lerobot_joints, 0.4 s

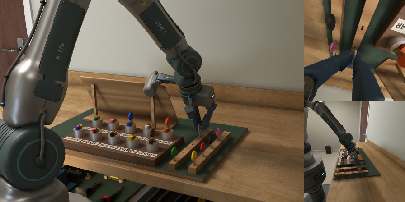R joints -1 21 118 24 19 -40, 587 43 64, 39 14 -91, -34 94 0, 4. Torso joints 114. Camera -228 -723 498, 61 74 -30, 76 -65 -5
{"j1.pos": -1.0, "j2.pos": 20.5, "j3.pos": 118.1, "j4.pos": 24.1, "j5.pos": 19.2, "j6.pos": -40.2, "grip.pos": 4, "t1.pos": 114.2}

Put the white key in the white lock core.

{"j1.pos": -3.2, "j2.pos": 13.1, "j3.pos": 116.4, "j4.pos": 15.0, "j5.pos": 27.3, "j6.pos": -28.5, "grip.pos": 0, "t1.pos": 114.2}
